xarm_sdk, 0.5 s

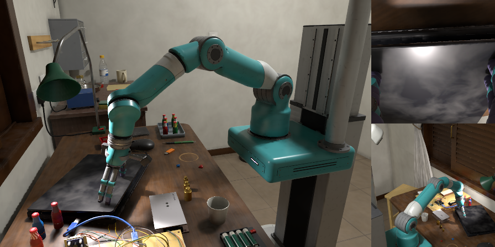R 595 105 55, 20 -8 -98, 40 91 0, 106, tips 0 -63 122, 10 63 123, -10 62 123. Camera 567 754 448, -25 -91 -33, -96 27 -1
arm.set_servo_cartesian([595.4, 105.4, 55.0, 179.8, 12.3, 156.1])
arm.set_gripper_position(850)
arm.move_thumb(0.0, -63.5, 122.3)
arm.move_index(9.7, 62.8, 123.1)
arm.move_middle(-9.7, 62.4, 123.3)

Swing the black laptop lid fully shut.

arm.set_servo_cartesian([595.1, 105.5, 51.1, 179.8, 12.4, 156.2])
arm.move_index(9.7, 62.3, 123.3)
